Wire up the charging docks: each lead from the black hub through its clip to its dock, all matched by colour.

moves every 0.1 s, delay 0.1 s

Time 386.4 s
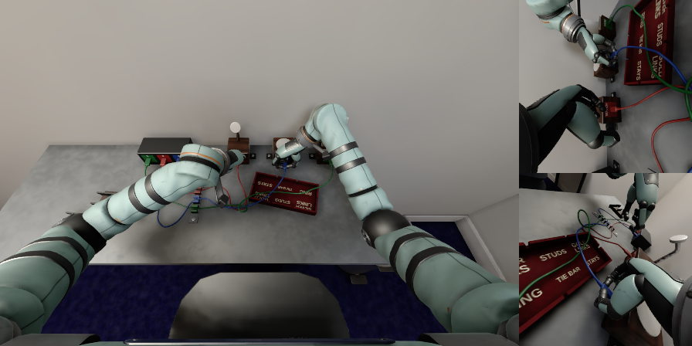C557 R522632340504599490400504502000t515531588i515550591m505538553e569606281 L480617332470591530429499430012t514478590i514443591m505464562e411601279 E500550

R500499499502499503500 L508500496502491505500
R501499499502499504500 L513501494502486507500
R501499499502499504500 L517501493503482509500
R501499499502498504500 L519501493503480510500
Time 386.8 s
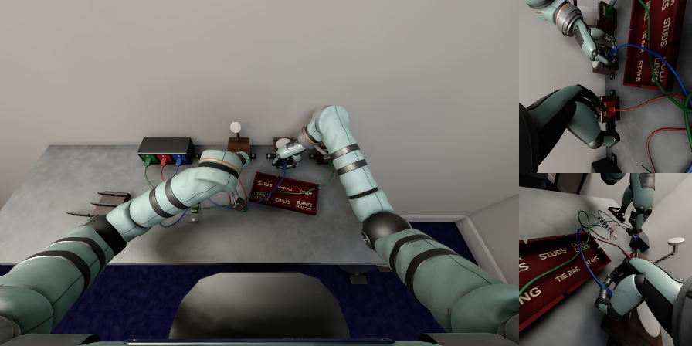C557 R522632340499600493400499501000t515532588i516550591m505538553e569607280 L484618330456586525444496417012t514478590i514443591m505464562e426607279 E500550

R500498499502498504500 L519501493502480511500
R500498499502499504500t502518490 L518501493502480511500
R500499499502499504500 L517501493501480511500
R500499499502498504500e505500499 L515501493500482510500e547500489
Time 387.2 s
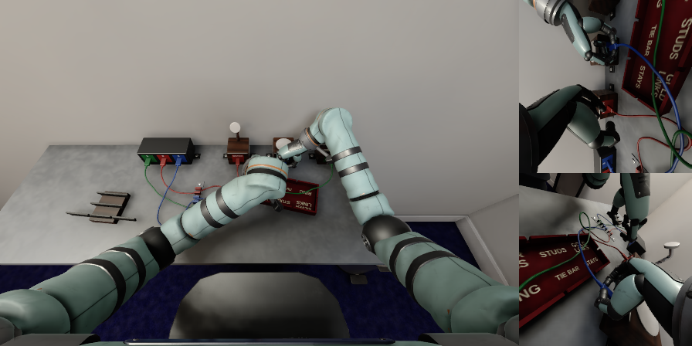C557 R522632341493600496400493498000t515531588i516550591m505538553e569608279 L491619327438578510473491404012t514478590i514443591m505464562e451612273 E500550

R500499499501498505500 L512501495500486508500e534496495
R500499499501499505500e505500500 L508500497500491505500e520496498
R499499499502499504500 Le508498500
R499498499502498504500
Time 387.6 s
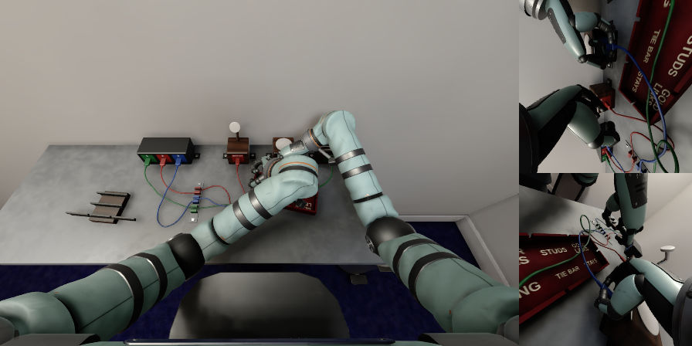C557 R522632341486599498401486496000t515531588i516550591m505538553e571608278 L495619325431572501488489401012t514478590i514443591m505464562e461611270 E500550

R499498499502498504500
R500499499502499504500t502518491i505479481
R500499499501499504500
R500499499501498504500
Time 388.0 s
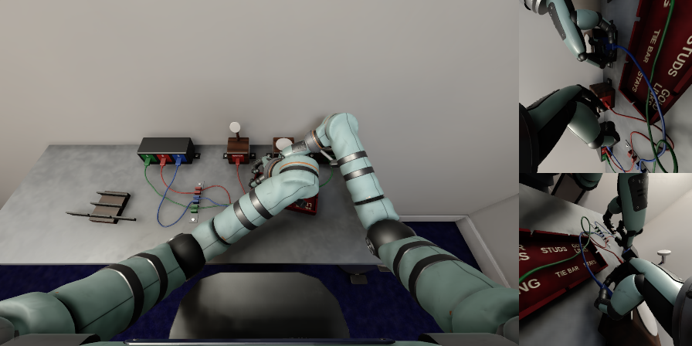C557 R521632341480598500402480493000t515531589i515549591m505538553e571609277 L495619325431572501488489401012t514478590i514443591m505464562e461611271 E500550

R499499500502498504500
R499499501502498504500
R499499503501499503500
R499498502500499502500
